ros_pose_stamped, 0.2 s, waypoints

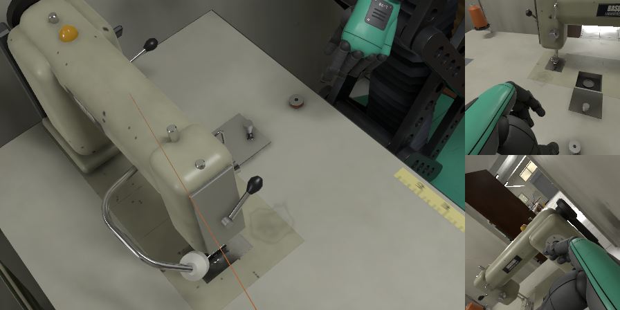R 311 -194 977, 42 90 -6, 91 -42 3, 96, tips 15 -12 123, 21 106 124, 4 106 125, -13 107 122, -28 104 102. L 265 66 886, 31 -39 -87, -78 -62 1, 26, tips 15 -18 124, 15 -75 125, 6 -44 75, -10 -40 66, -21 -39 60. Camera 746 559 1645, -28 -50 -82, -77 63 -12
right_pose: {position: {x: 0.3111, y: -0.1939, z: 0.9772}, orientation: {x: -0.607, y: -0.399, z: -0.585, w: 0.360}}
right_gripper: {position: 0.0960}
right_thumb: {thumb_x: 0.0149, thumb_y: -0.0120, thumb_z: 0.1231}
right_index: {index_x: 0.0211, index_y: 0.1056, index_z: 0.1242}
right_middle: {middle_x: 0.0039, middle_y: 0.1063, middle_z: 0.1253}
right_ring: {ring_x: -0.0126, ring_y: 0.1067, ring_z: 0.1216}
right_little: {little_x: -0.0281, little_y: 0.1043, little_z: 0.1022}
left_pose: {position: {x: 0.2649, y: 0.0661, z: 0.8860}, orientation: {x: 0.870, y: -0.419, z: 0.231, w: 0.115}}
left_gripper: {position: 0.0264}
left_thumb: {thumb_x: 0.0152, thumb_y: -0.0180, thumb_z: 0.1244}
left_index: {index_x: 0.0153, index_y: -0.0750, index_z: 0.1250}
left_middle: {middle_x: 0.0060, middle_y: -0.0437, middle_z: 0.0747}
left_ring: {ring_x: -0.0101, ring_y: -0.0402, ring_z: 0.0659}
left_little: {little_x: -0.0209, little_y: -0.0392, little_z: 0.0596}

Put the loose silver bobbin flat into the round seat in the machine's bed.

right_pose: {position: {x: 0.3114, y: -0.1937, z: 0.9773}, orientation: {x: -0.607, y: -0.399, z: -0.585, w: 0.359}}
left_pose: {position: {x: 0.2480, y: 0.0427, z: 0.8601}, orientation: {x: 0.882, y: -0.416, z: 0.198, w: 0.096}}
left_gripper: {position: 0.0266}
left_thumb: {thumb_x: 0.0153, thumb_y: -0.0176, thumb_z: 0.1244}
left_index: {index_x: 0.0154, index_y: -0.0747, index_z: 0.1252}
left_middle: {middle_x: 0.0060, middle_y: -0.0437, middle_z: 0.0749}
left_ring: {ring_x: -0.0102, ring_y: -0.0403, ring_z: 0.0657}
left_little: {little_x: -0.0204, little_y: -0.0392, little_z: 0.0597}
